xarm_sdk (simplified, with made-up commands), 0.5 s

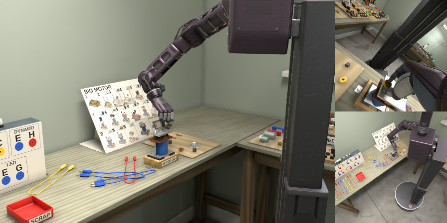R 375 -306 149, 0 0 -100, -83 56 0, 6, tips 14 27 104, 13 54 105, 5 37 53, -8 36 47, -18 35 42. Base. Camera 67 1108 599, 20 -94 -26, -98 -21 0
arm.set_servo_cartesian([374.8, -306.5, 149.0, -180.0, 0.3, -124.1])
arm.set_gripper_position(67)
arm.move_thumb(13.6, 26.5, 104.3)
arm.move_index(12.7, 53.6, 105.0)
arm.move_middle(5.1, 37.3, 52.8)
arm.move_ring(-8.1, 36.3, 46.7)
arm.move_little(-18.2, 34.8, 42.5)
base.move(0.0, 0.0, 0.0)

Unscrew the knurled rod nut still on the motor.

arm.set_servo_cartesian([373.3, -305.8, 149.1, -179.8, 0.1, -54.9])
arm.set_gripper_position(0)
arm.move_thumb(12.6, 38.3, 101.3)
arm.move_index(14.7, 42.4, 102.0)
arm.move_middle(5.1, 37.4, 52.8)
arm.move_ring(-8.2, 36.4, 46.5)
arm.move_little(-17.6, 34.0, 43.1)
